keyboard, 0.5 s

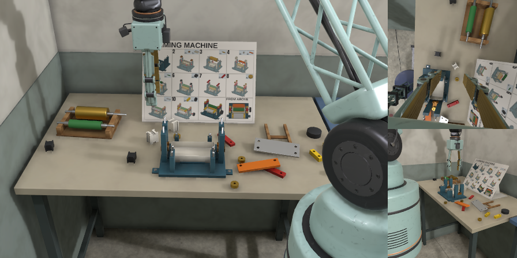R -124 605 1138, 2 100 -1, 5 1 100, 75. Base. Camera 1627, 0 55 84, 100 -1 0

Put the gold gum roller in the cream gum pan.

> a124 w78 e2 x7
